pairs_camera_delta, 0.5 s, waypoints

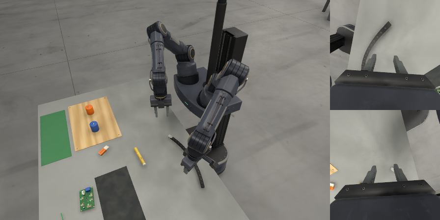R -16 25 1184, 5 79 61, 100 -7 0, 50. L 114 259 963, -6 63 78, -68 55 -49, 50. Base. Camera 930, -1 -74 -68

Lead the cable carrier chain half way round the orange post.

R: position x=+35 y=+75 z=-20 rotation rx=-3.5 ry=-24.1 rz=-22.0 | L: position x=+49 y=+51 z=-21 rotation rx=+3.0 ry=+21.2 rz=+24.8 | base forward=+0 left=+0 turn_left=+0.0
